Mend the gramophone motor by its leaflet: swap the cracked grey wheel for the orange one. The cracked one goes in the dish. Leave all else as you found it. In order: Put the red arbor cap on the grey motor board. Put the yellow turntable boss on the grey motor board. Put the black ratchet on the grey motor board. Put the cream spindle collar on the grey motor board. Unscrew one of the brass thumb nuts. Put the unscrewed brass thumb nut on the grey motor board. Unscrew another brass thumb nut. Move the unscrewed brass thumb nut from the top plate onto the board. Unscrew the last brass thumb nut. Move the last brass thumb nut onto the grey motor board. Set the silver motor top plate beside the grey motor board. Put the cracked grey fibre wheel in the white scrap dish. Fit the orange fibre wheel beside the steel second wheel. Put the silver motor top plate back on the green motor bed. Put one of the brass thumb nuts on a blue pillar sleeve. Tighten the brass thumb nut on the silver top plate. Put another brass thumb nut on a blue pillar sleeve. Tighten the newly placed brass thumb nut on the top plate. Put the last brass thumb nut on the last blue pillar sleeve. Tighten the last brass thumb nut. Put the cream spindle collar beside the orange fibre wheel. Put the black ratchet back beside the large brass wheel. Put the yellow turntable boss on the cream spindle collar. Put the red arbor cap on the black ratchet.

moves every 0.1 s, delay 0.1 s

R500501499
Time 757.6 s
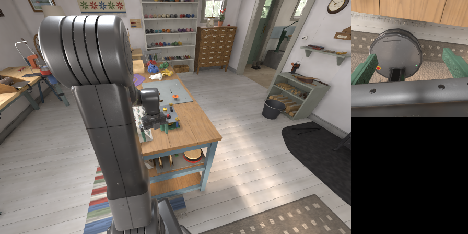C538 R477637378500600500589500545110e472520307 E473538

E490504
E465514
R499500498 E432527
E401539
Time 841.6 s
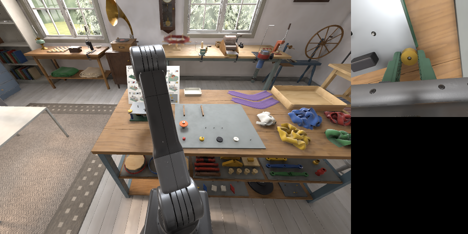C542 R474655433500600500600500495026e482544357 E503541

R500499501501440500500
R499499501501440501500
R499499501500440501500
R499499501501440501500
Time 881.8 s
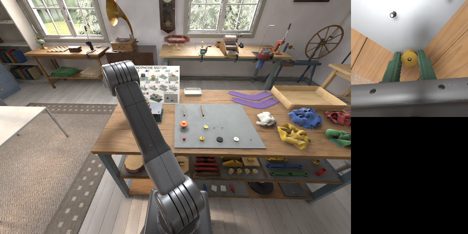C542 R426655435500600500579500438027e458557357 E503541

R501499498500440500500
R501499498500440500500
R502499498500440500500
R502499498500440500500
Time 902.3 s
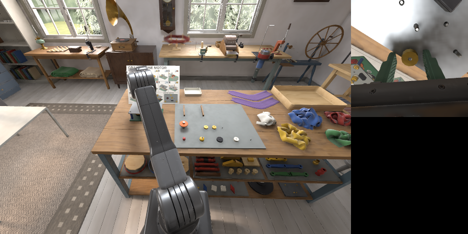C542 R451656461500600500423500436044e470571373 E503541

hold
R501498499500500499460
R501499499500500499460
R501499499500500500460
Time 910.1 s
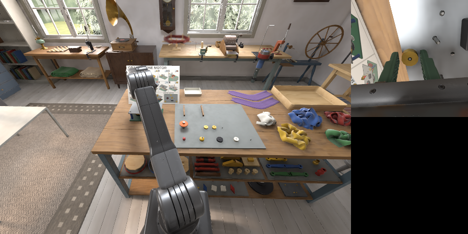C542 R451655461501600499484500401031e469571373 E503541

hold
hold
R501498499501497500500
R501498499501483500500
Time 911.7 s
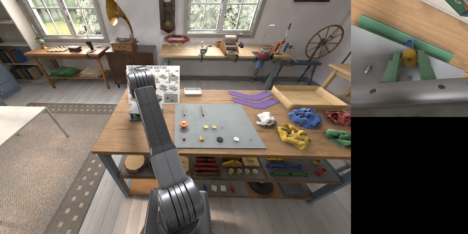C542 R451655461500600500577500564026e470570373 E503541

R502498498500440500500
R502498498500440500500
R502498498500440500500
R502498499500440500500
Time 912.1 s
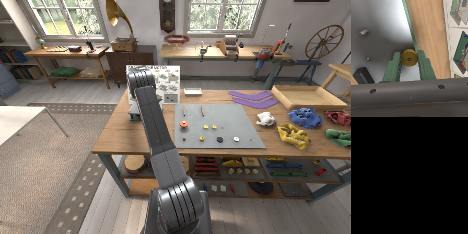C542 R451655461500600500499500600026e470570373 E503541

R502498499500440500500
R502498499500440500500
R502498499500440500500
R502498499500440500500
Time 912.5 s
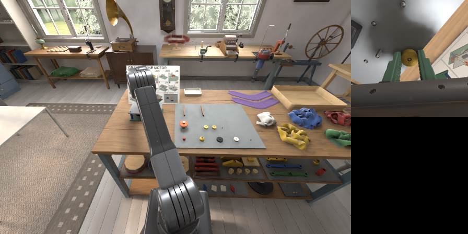C542 R451655461500600500422500562026e470570373 E503541

R502498499500442500500
R502498499500448500500
R502498499500457500500
R502498500500475500500
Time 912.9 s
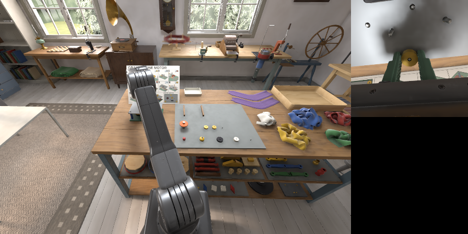C542 R451655460500600500400500491026e470570373 E503541

R502498500500491500500
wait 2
R501498500500501500514
R501498499500501500508
hold
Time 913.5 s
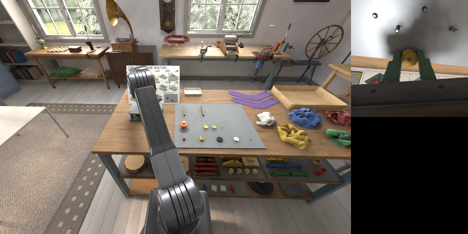C542 R451655461500600500401500483026e470571373 E503541

hold
hold
R501499499
R501500499500503500500
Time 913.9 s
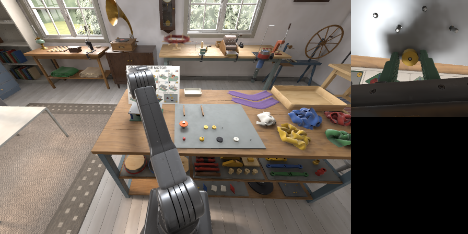C542 R451655461500600500401500483034e470571373 E503541

R501500499500517500500
R501499499500534500500
R501499499500547500500
R501499499500555500500
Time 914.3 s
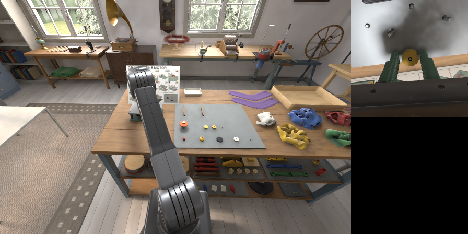C542 R451655461500600499404500527034e470571373 E503541

R501499499500559500500
R500498499500560500500
R500498499500560500500
R501499499500560500500
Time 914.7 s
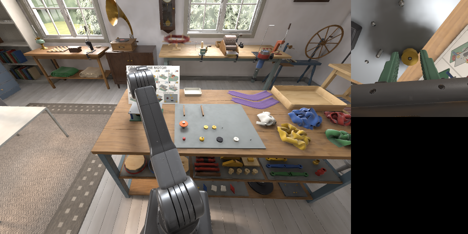C542 R451655461499600500459500591034e470571373 E503541

R501499499500560499500
R501499499500560499500
R500499499500560500500
R501499499500560500500
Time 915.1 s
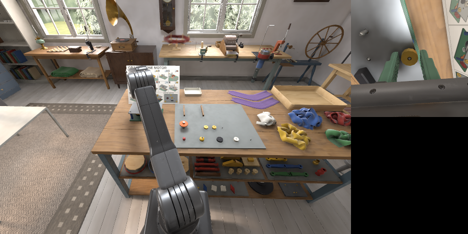C542 R451655461500600500545500589034e470571373 E503541

R501499499500560500500
R501499499500560500500
R501499499501560500500
R501499499501560500500
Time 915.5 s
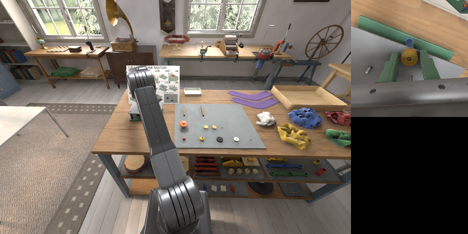C542 R451655461500600500598500521034e470570373 E503541

R501499499500560500500
R501499499500560501500
R501499499500560500500
R501498499500560500500
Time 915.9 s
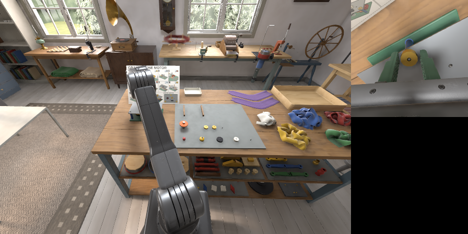C542 R451655461500600500578500437034e470571373 E503541

R500499499500560500500
R501499499500558500500
R501499499500552500500
R501499499501543500465
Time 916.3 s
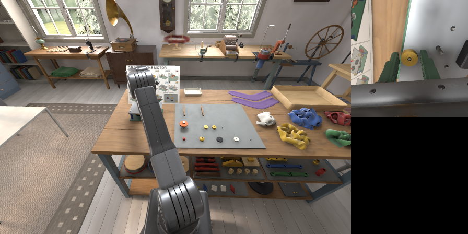C542 R451655461500600499506499400034e470571373 E503541

R501499498501525500500
R501499498500509500500
hold
R501499500
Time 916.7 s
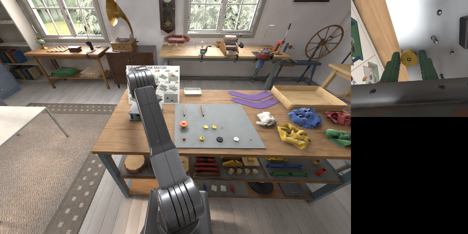C542 R451655461500600500483500401027e470571373 E503541

hold
R500499499500497500500
R500499499500483500500
R500499499500467500500
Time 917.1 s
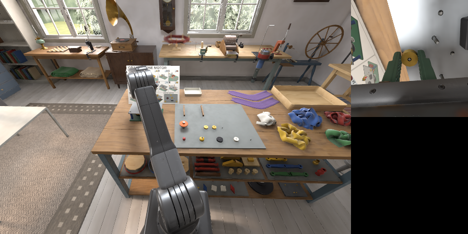C542 R451655461501600500493500400027e469571373 E503541

R501499499500453500500
R501499499500444501500
R501499498500441500500
R501499498500440500500
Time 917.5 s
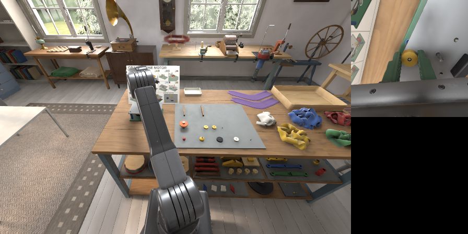C542 R451655461500600500565500424027e470570373 E503541

R501499498500440500500
R501499498500440500500
R501499498499440500500
R501499498499440500500
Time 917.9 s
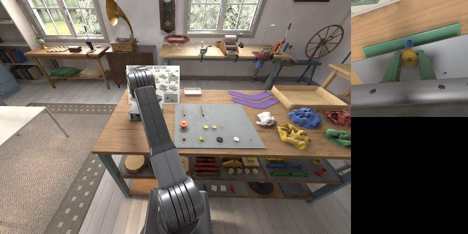C542 R451655461500600500600500502027e470570373 E503541

R501499498500440500500
R501499498500440500500
R502499498500440500500
R502499498500440500500
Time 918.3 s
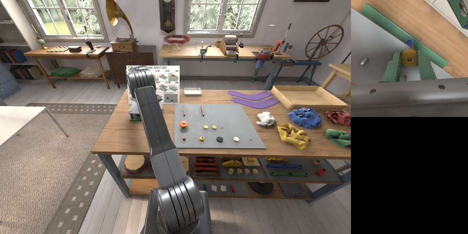C542 R451655461500600500562500579027e470570373 E503541

R502499498500440500500
R502499498500440500500
R502499498500440500500
R502499499500440500500
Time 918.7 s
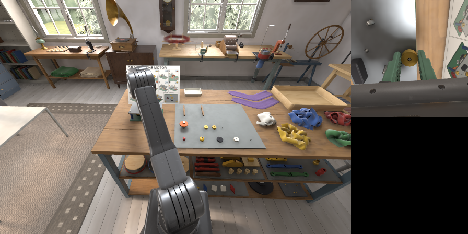C542 R451655461500600500478500598027e470570373 E503541

R502499499500440500500
R502499499500440500500
R502499499500440500500
R502499499500442500500
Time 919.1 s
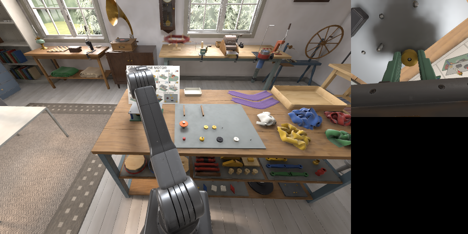C542 R451655461500600500410500544027e470571373 E503541

R502499499500448500500
R502499500500457500500
R501499500500475500500
R501499500501491500500
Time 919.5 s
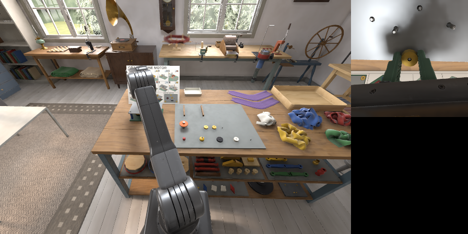C542 R451655461500600499401500485027e470571374 E503541

hold
hold
R501499500500500500514
R501499500500500500508
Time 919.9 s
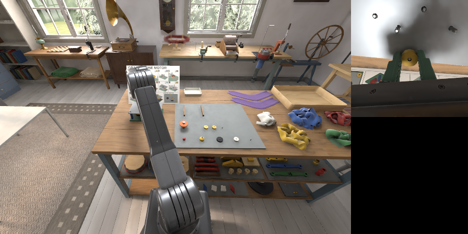C542 R451655461500600499401500483027e470571373 E503541

hold
hold
hold
hold
hold
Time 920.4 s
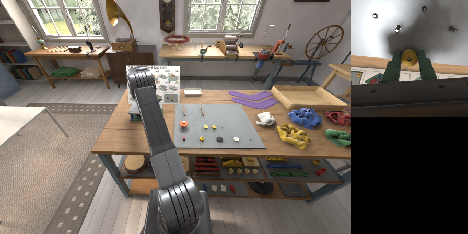C542 R451655461500600499401500483035e470571373 E503541

hold
R501498498500503500500
R501499498500517500500
R501499499500534500500
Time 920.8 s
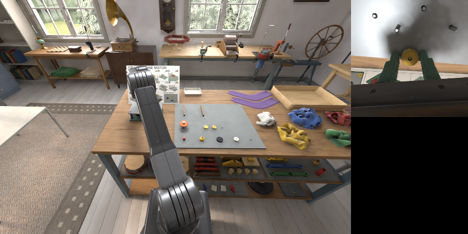C542 R451655461500600499400500494035e470571373 E503541

R501499499501548500500
R501499499501556500500
R500499499500559500500
R500499499500560500500
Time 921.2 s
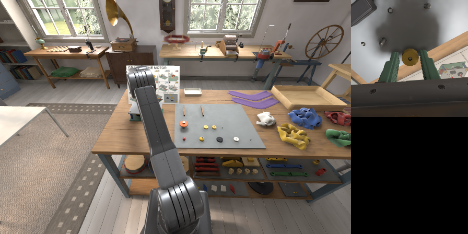C542 R451655461500600500425500566035e470570373 E503541

R501499499500560500500
R501498499500560500500
R501499499500560500500
R501499499500560500500
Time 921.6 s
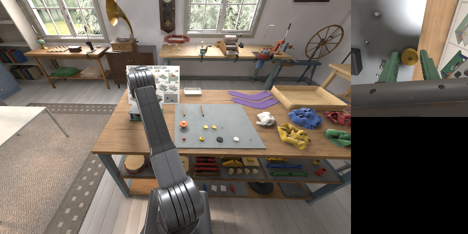C542 R451655461500600500503500600035e470570373 E503541

R501499499500560500500
R501499499500560500500
R501499499500559500500
R501499499500559500500
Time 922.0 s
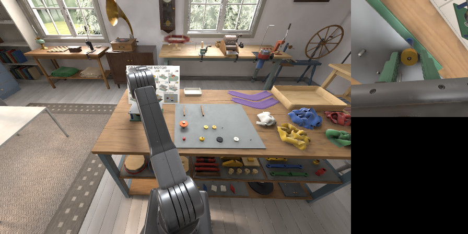C542 R451655461500600500579500561035e470570373 E503541

R501499499500560500500
R501499499500560500500
R501499499500560500500
R501499499501560500500
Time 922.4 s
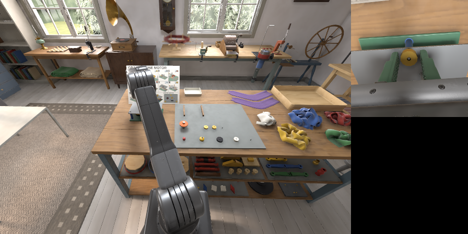C542 R451655461500600500597500477035e470571373 E503541

R501499499501560500500
R500498499500560500500
R501499499500560500500
R501499499500559500500
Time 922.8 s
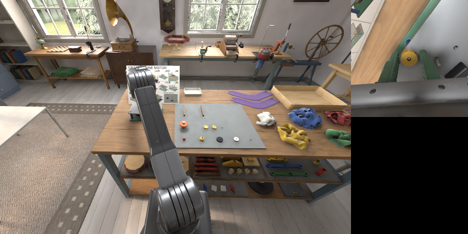C542 R451655461501600500544500410035e469571373 E503541

R501498499500552500500
R501499499501542500465
R501500499501525500500
hold
